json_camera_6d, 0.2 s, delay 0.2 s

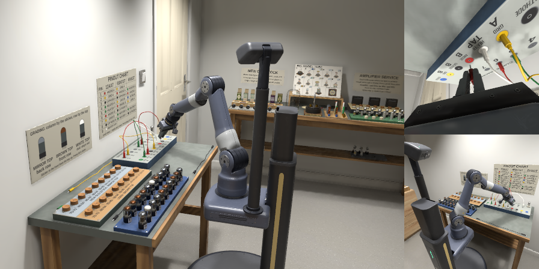R -239 7 2227, -45 64 62, -69 19 -70, 10. Base. Camera 767, 3 -96 -29
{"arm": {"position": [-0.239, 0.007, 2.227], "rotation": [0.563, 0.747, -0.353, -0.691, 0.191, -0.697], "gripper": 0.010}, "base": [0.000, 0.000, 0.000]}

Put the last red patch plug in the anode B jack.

{"arm": {"position": [-0.243, 0.013, 2.232], "rotation": [0.546, 0.771, -0.329, -0.691, 0.192, -0.697], "gripper": 0.000}, "base": [0.000, 0.000, 0.000]}
